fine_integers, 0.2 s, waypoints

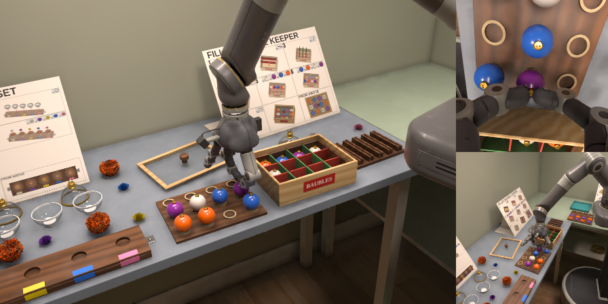R 514 254 856, 0 0 -100, 99 -15 0, 2, tips 0 -15 158, 30 114 166, 0 11 160, -30 113 167. Base. Camera -213 811 1455, 70 -51 -49, -62 -78 -7
51394,25355,85567,-23835,-20448,25,228,0,-1461,15811,3034,11366,16630,0,1097,16001,-3034,11259,16670,0,0,0

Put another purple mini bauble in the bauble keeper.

51403,25375,86106,-23803,-20480,-12,0,0,-1212,15627,3034,11533,16494,0,680,15775,-3034,10891,16900,-11,0,1
